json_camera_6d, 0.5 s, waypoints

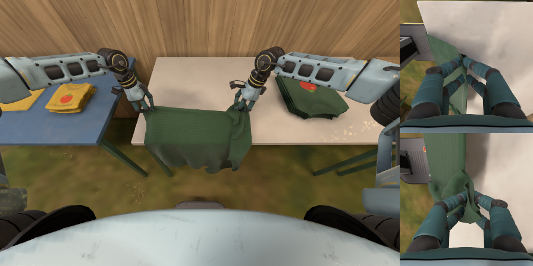R 179 -113 601, -17 52 84, 0 -85 52, 0, tips 18 0 130, 19 11 132, -19 8 132, -19 -8 132. L -232 -112 601, 17 51 84, 0 -85 52, 0, tips 19 0 129, 19 -12 133, -19 -7 132, -19 5 131. Base. Head 0 58. Camera 573, 0 -53 -85
{"right": {"position": [0.179, -0.113, 0.601], "rotation": [-0.985, -0.088, -0.149, -0.003, -0.852, 0.524], "gripper": 0.000, "thumb": [0.018, 0.000, 0.130], "index": [0.019, 0.011, 0.132], "middle": [-0.019, 0.008, 0.132], "ring": [-0.019, -0.008, 0.132]}, "left": {"position": [-0.232, -0.112, 0.601], "rotation": [-0.985, 0.092, 0.147, -0.002, -0.852, 0.523], "gripper": 0.000, "thumb": [0.019, 0.000, 0.129], "index": [0.019, -0.012, 0.133], "middle": [-0.019, -0.007, 0.132], "ring": [-0.019, 0.005, 0.131]}, "base": [0.000, 0.000, 0.000], "head": [0.001, 1.013]}

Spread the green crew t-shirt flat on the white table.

{"right": {"position": [0.180, -0.114, 0.602], "rotation": [-0.985, -0.087, -0.148, -0.003, -0.852, 0.523], "gripper": 0.000, "thumb": [0.019, 0.028, 0.110], "index": [0.019, -0.033, 0.096], "middle": [-0.019, -0.035, 0.095], "ring": [-0.019, 0.035, 0.095]}, "left": {"position": [-0.233, -0.113, 0.602], "rotation": [-0.985, 0.093, 0.147, -0.002, -0.852, 0.524], "gripper": 0.000, "thumb": [0.019, -0.027, 0.110], "index": [0.019, 0.035, 0.095], "middle": [-0.019, 0.036, 0.096], "ring": [-0.019, -0.035, 0.096]}, "base": [0.000, 0.000, 0.000], "head": [0.000, 1.011]}
